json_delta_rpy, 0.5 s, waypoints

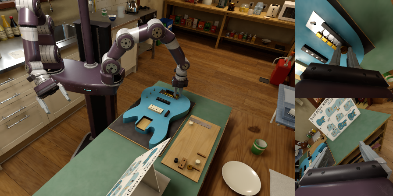R 377 43 1090, 48 72 -49, 64 -68 -37, 94. L -81 582 935, 1 -1 -100, -24 97 -1, 22. Base. Camera 965 549 1684, -78 -12 -61, -20 98 6

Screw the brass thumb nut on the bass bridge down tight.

{"right": {"position": {"x": 0.1, "y": 0.0, "z": -0.1}}, "left": {"position": {"x": 0.1, "y": 0.0, "z": 0.1}, "rotation": {"roll": -0.1, "pitch": 0.0, "yaw": 41.9}, "grip": 0.40}, "base": {"forward": 0.0, "left": 0.1, "turn_left": 0.0}}
